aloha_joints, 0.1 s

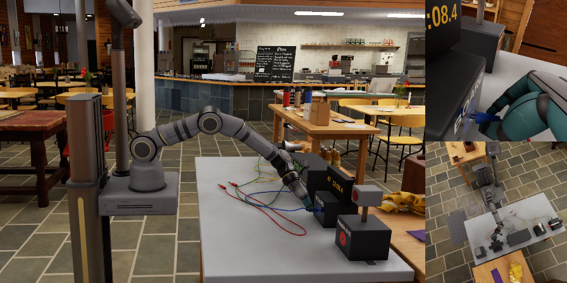R joints 11 58 13 69 104 -52 -25, 661 -153 52, 54 -11 -84, -17 -99 1, 3, tips 13 27 104, 13 48 106, 5 38 53. Torso joints 525. Base. Camera 208 -1354 588, 7 97 -23, 100 -7 2
[0.193, 1.018, 0.229, 1.202, 1.821, -0.913, -0.442, 0.04, 0.013, 0.027, 0.104, 0.013, 0.048, 0.106, 0.005, 0.038, 0.053, 0.525, 0.000, 0.000, 0.000]

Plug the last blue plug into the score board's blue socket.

[0.193, 1.022, 0.229, 1.196, 1.822, -0.913, -0.445, 0.00, 0.015, 0.047, 0.097, 0.016, 0.029, 0.098, 0.005, 0.038, 0.053, 0.525, 0.000, 0.000, 0.000]
